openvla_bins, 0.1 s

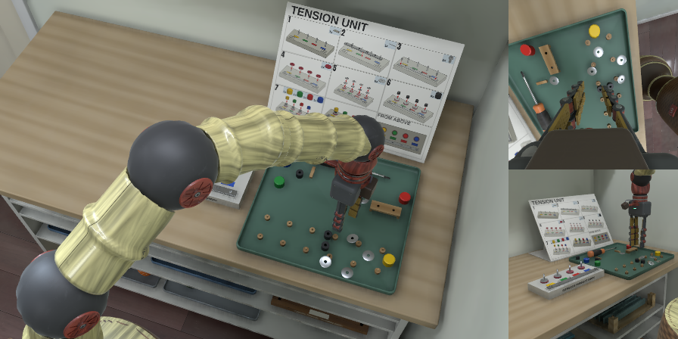R 193 101 1215, 2 56 83, -52 71 -47, 37. Camera 1153, -3 -56 -83

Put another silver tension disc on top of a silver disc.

134 134 131 129 136 139 72
